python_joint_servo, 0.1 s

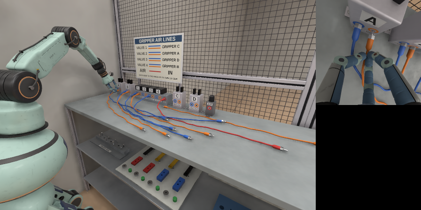R joints -32 47 71 -34 42 153, 621 300 54, 42 -11 -90, -17 -98 4, 1, tips 0 -14 147, 8 1 150, -2 2 148. Torso joints 286. Base. Camera -127 -748 366, 74 58 -34, 61 -79 -2
arm.servo_j([-0.554, 0.828, 1.236, -0.591, 0.736, 2.675])
arm.gripper.move(0.001)
arm.move_thumb(0.000, -0.014, 0.147)
arm.move_index(0.008, 0.001, 0.150)
arm.move_middle(-0.002, 0.002, 0.148)
torso.move(0.286)
base.move(0.000, 0.000, 0.000)

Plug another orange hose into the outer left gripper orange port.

arm.servo_j([-0.553, 0.830, 1.234, -0.591, 0.735, 2.675])
arm.gripper.move(0.015)
arm.move_thumb(0.000, 0.002, 0.138)
arm.move_index(-0.020, -0.011, 0.130)
arm.move_middle(0.020, -0.011, 0.131)
